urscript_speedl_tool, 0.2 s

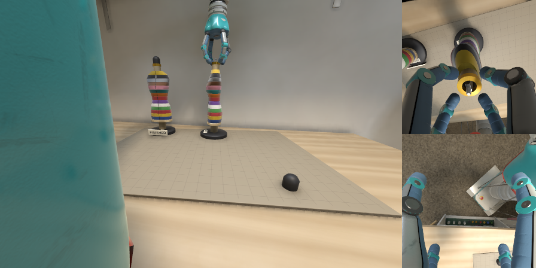R 318 -180 -143, -12 94 -33, -63 19 75, 126, tips 0 -73 123, 72 0 123, 0 72 123, -72 0 123. L 54 -98 540, 0 100 0, 90 0 43, 41, tips 0 27 123, 26 0 123, 0 -27 123, -27 0 123. Base. Head 56 18. Camera 189, 0 31 95, 100 0 0

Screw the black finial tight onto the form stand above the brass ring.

speedl(in_tool([0.000, 0.000, 0.000, 0.00, 0.00, 0.00]), a=5) # right
rq_move(0) # right
set_thumb([0.000, 0.000, 0.000]) # right
set_index([0.000, 0.000, 0.000]) # right
set_middle([0.000, 0.000, 0.000]) # right
set_ring([0.000, 0.000, 0.000]) # right
speedl(in_tool([0.000, 0.000, 0.000, 0.00, 0.00, 0.00]), a=5) # left
rq_move(167) # left
set_thumb([0.000, 0.000, 0.000]) # left
set_index([0.000, 0.000, 0.000]) # left
set_middle([0.000, 0.000, 0.000]) # left
set_ring([0.000, 0.000, 0.000]) # left
set_base([0.000, 0.000, 0.00])
set_head([0.00, 0.00])
